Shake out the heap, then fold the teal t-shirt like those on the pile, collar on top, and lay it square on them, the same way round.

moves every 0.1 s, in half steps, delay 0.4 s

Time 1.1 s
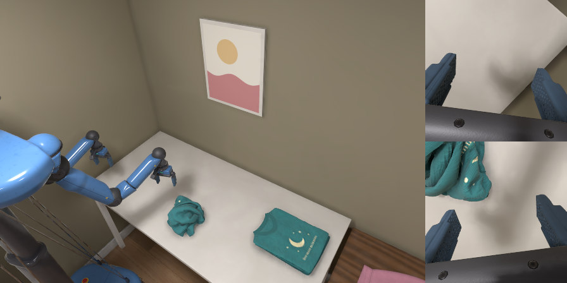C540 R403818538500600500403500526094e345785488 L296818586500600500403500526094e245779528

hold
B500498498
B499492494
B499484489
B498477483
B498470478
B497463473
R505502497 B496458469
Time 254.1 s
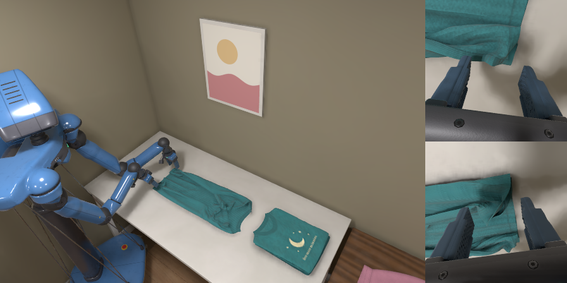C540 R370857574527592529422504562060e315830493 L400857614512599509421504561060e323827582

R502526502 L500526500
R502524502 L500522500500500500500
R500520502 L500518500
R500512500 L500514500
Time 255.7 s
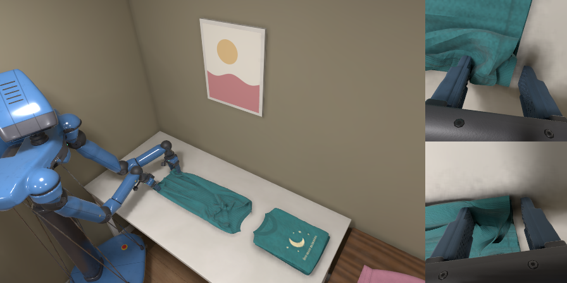C540 R371871578531592523424509564059e315829495 L401872617512599498421511561060e322827585

R502504498500500500497 L500502502500500500497
hold
R502504498498500500497 L500502502502500500497
hold
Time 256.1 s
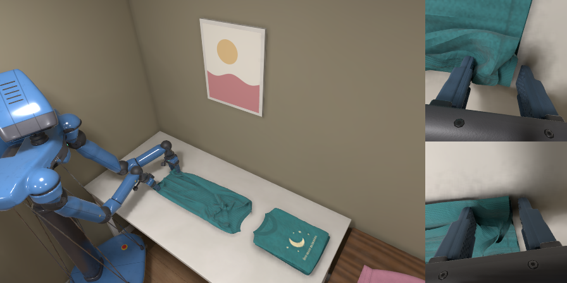C540 R371871578531592523424509564054e315829495 L401872617512599497421511561054e322827585

R502504498498500498497 L500502500500500500497
hold
R502504498500500500497 L500502502500500502497
hold
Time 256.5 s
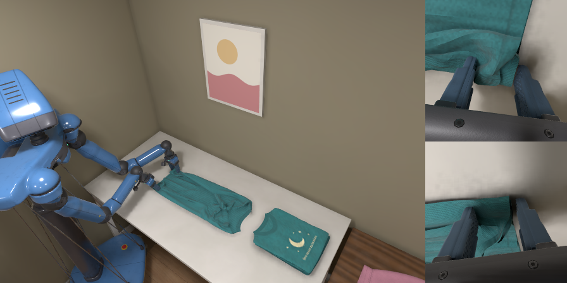C540 R371871578530592524423509564049e315829495 L400872617512599498421511561049e322827585

R502504498498500500497 L502502500502500500497
hold
R500502500500500498497 L500502502502500500497
hold
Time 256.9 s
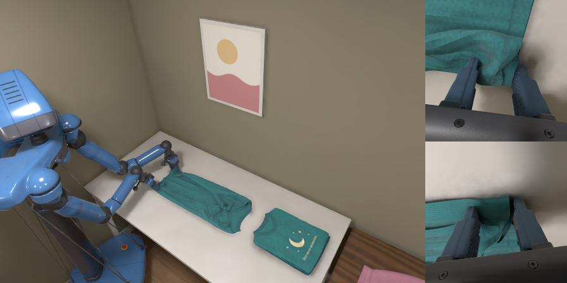C540 R371871578531592524423509564044e315829495 L400872617512599497421511561044e322827585

R502502500498500500497 L500502500500500502497
hold
R500502500500500500497 L500502502500500500497
hold
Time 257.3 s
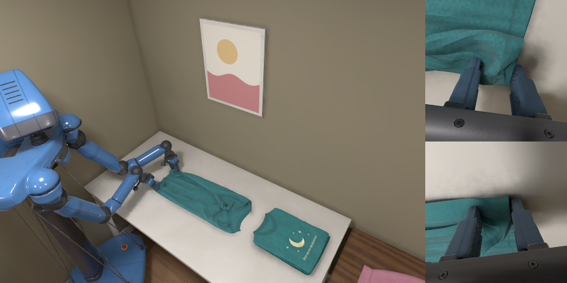C540 R371871578531592524423509564038e315829495 L401872617512599498421511561038e322827585

R500502500500500500497 L500502500502500500497
hold
R500502500500500500497 L498504502500500502497
hold
